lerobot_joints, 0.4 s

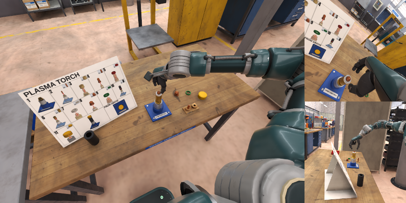R joints 102 71 -114 122 53 -58 65, 506 -239 195, 0 -1 -100, 100 0 0, 41, tips 15 19 124, 24 75 126, 6 75 125, -10 40 66, -21 39 60. Torso joints 761. Base. Head -24 53. Camera 121 -34 655, 55 -24 -80, -40 -92 0
{"j1.pos": 102.1, "j2.pos": 70.7, "j3.pos": -113.6, "j4.pos": 122.4, "j5.pos": 52.7, "j6.pos": -57.8, "j7.pos": 64.5, "grip.pos": 43, "thumb_x.pos": 14.7, "thumb_y.pos": 18.8, "thumb_z.pos": 124.0, "index_x.pos": 24.0, "index_y.pos": 74.9, "index_z.pos": 125.7, "middle_x.pos": 6.0, "middle_y.pos": 74.6, "middle_z.pos": 125.0, "ring_x.pos": -9.9, "ring_y.pos": 40.3, "ring_z.pos": 66.1, "little_x.pos": -20.9, "little_y.pos": 39.3, "little_z.pos": 59.6, "t1.pos": 761.4, "forward.pos": 0.0, "left.pos": 0.0, "turn_left.pos": 0.0, "pan.pos": -23.7, "tilt.pos": 52.6}

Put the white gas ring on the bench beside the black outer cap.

{"j1.pos": 100.6, "j2.pos": 70.1, "j3.pos": -113.9, "j4.pos": 122.5, "j5.pos": 50.9, "j6.pos": -57.2, "j7.pos": 66.2, "grip.pos": 43, "thumb_x.pos": 14.6, "thumb_y.pos": 18.8, "thumb_z.pos": 123.9, "index_x.pos": 24.0, "index_y.pos": 75.1, "index_z.pos": 125.7, "middle_x.pos": 5.9, "middle_y.pos": 74.6, "middle_z.pos": 125.0, "ring_x.pos": -10.0, "ring_y.pos": 40.3, "ring_z.pos": 65.7, "little_x.pos": -20.7, "little_y.pos": 39.4, "little_z.pos": 59.7, "t1.pos": 761.7, "forward.pos": 0.1, "left.pos": 0.0, "turn_left.pos": 0.0, "pan.pos": -23.6, "tilt.pos": 52.6}
